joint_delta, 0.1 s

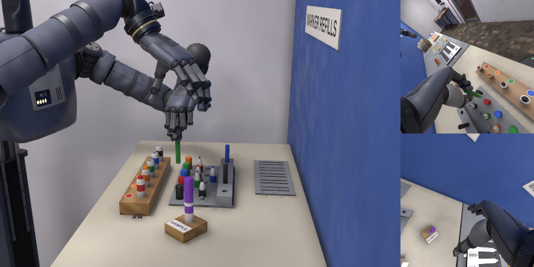R joints 97 34 -67 98 -114 98 -123, 580 -131 324, 0 0 -100, 100 0 0, 96, tips 15 -12 123, 21 106 124, 4 106 125, -13 107 122, -28 104 102. L joints 53 29 -34 107 84 -98 -30, 466 88 171, 1 1 -100, 1 100 1, 5, tips 15 -37 124, 23 -56 125, 6 -58 125, -10 -42 60, -21 -40 54. Torso joints 701. Base. Camera 945 -867 517, -38 87 -31, 92 39 -1

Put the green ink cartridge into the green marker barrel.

R500500500500500500500500 L475524515601523494574495t501494498i500503500m500502499r500500499l500500501 B500500500
